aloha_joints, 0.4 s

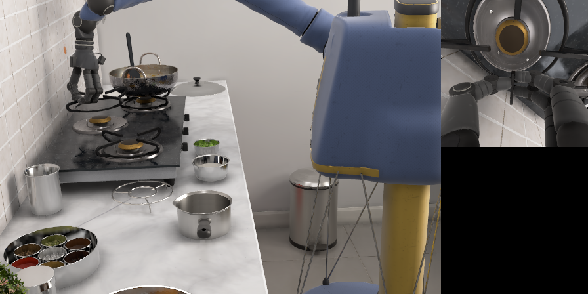R joints 124 -2 -126 68 -56 44 16, 913 162 176, 6 15 -99, -87 49 2, 0, tips 0 -15 158, 15 7 159, -15 7 159. Torso joints 526. Base. Camera 43 1925 658, 22 -92 -32, -98 -22 -4
[2.164, -0.031, -2.193, 1.187, -0.978, 0.768, 0.275, 0.00, 0.000, -0.015, 0.158, 0.015, 0.007, 0.159, -0.015, 0.007, 0.159, 0.526, 0.000, 0.000, 0.000]

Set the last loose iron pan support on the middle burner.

[2.132, -0.024, -2.199, 1.195, -0.959, 0.738, 0.258, 0.00, 0.000, -0.002, 0.151, 0.015, -0.006, 0.149, -0.015, -0.002, 0.154, 0.527, 0.000, 0.000, -0.001]
